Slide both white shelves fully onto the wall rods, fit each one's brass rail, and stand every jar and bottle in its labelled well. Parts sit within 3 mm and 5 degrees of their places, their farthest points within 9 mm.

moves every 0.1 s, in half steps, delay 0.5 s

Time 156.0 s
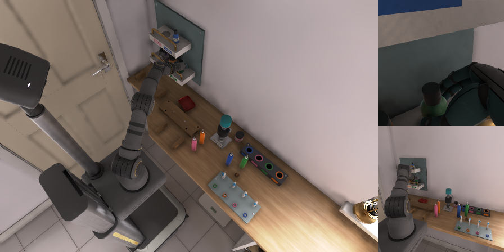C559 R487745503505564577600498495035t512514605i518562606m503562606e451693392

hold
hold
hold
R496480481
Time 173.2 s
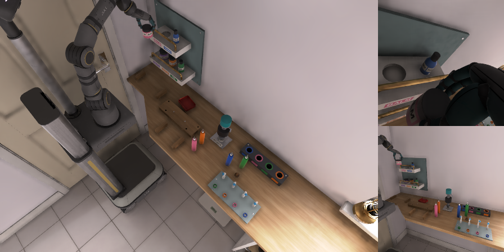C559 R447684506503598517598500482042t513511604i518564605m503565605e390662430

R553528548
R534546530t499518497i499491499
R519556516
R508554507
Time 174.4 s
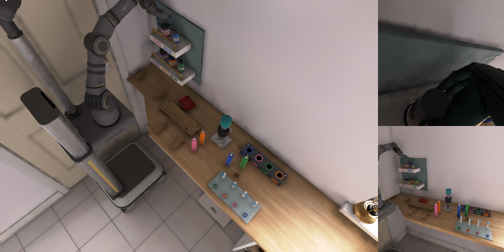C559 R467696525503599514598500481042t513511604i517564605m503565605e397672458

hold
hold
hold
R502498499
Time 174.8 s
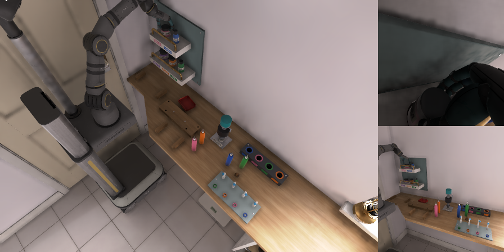C559 R467699526503599515598499481041t514511604i518565605m503565604e396671457

R502496499
R503496498
Rt499517497
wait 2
Rt499513499i500492499m501494499
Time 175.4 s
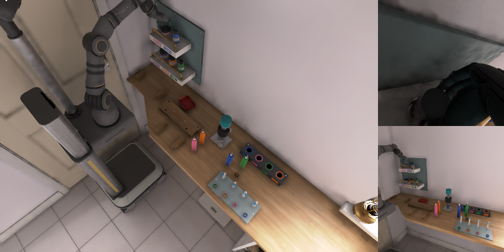C559 R467700525503599514598500481041t513511604i517565605m503565605e396671457

Rt500504500i500498500m500498500
Rt501500500i500501500m500501500
Rt501499500i500502500m500501500
Rt501499500i500502500m500502500
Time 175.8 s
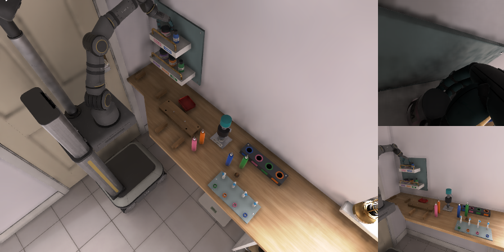C559 R467699525503599514598500481042t512511604i517565605m503565605e396671457

Rt500498500i500502500m500502500
R503500498t500495500i500506500m500505500
Rt500492500i500509500m500509500
R503488498t500495500
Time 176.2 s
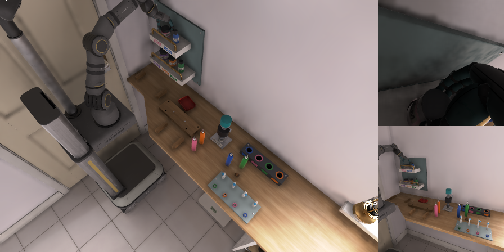C559 R467699525503599514598500481045t512509604i518566606m503567605e396671457

R502462499
R491446487
R471444464
R447454435
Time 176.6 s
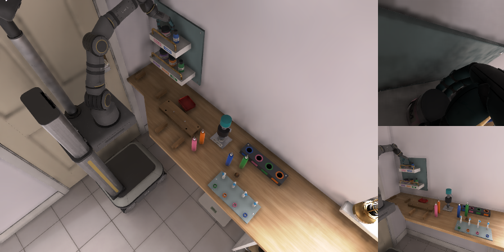C559 R467699525503599514598500481052t512506604i518571606m503570605e396671457

R427466410
R414476397
R409484393
R417490404t500494500i500506500m501506500
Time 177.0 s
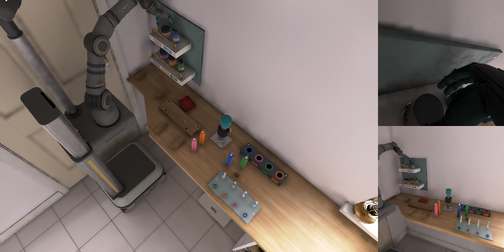C559 R466694524503599514598500481062t512502604i518576606m503577605e397671458

R432494424t500489499i500509500m501511500
R455496449t500489499i500508499m500512500
R476498473i500507498
hold
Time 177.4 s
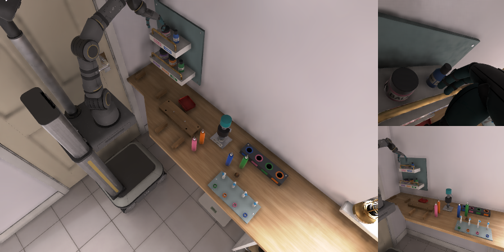C559 R454688510503599515598499481062t512502604i518576606m503577605e391664442

Rm500501500
hold
hold
hold
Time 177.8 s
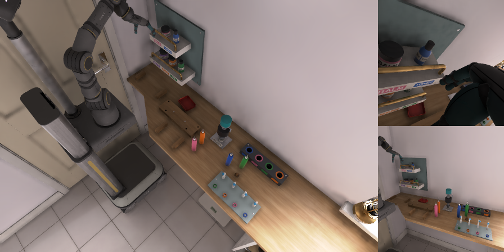C559 R443687497504599515598499481081t512491604i518585606m503588605e390662422

hold
R503502500
hold
hold
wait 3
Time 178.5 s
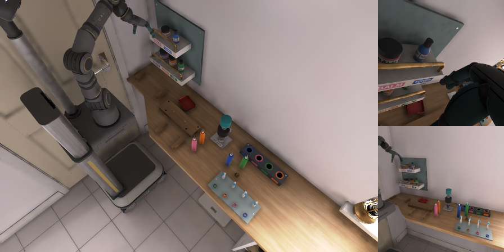C559 R442687497503599514598500481081t512490603i518586605m503590605e390662421

hold
hold
hold
hold
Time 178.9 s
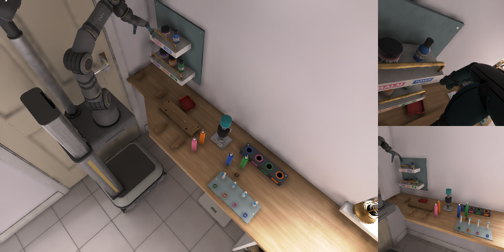C559 R442687497503599514598500481081t512490603i518586605m503590605e390662421

hold
hold
hold
hold
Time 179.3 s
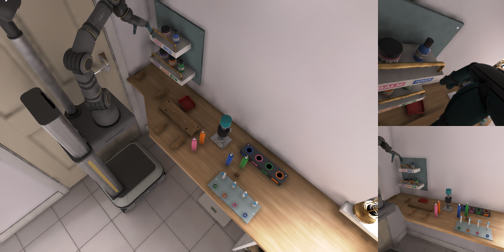C559 R442687497503599514598500481081t512490603i518586605m503590605e390662421

done
